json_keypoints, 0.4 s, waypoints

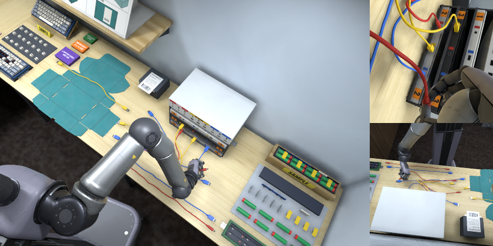R 417 -443 86, 37 -61 -71, 85 52 -1, 3, tips 15 26 91, 16 45 92, 6 37 53, -8 36 47. Base. Camera 81 -431 1130, 44 12 -89, 36 -93 5
{"arm": {"points": [372.9, -369.9, 170.5, 407.1, -448.7, 86.0, 426.4, -436.8, 85.7], "thumb": [14.8, 26.0, 90.6], "index": [16.0, 45.1, 92.0], "middle": [5.6, 37.4, 52.7], "ring": [-8.3, 35.7, 47.0]}, "base": [0.0, 0.0, 0.000]}

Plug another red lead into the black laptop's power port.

{"arm": {"points": [413.2, -335.8, 185.2, 480.8, -388.2, 100.3, 491.1, -370.6, 100.2], "thumb": [15.5, 31.2, 88.4], "index": [16.9, 39.3, 88.8], "middle": [5.7, 37.4, 52.7], "ring": [-8.2, 35.8, 46.9]}}
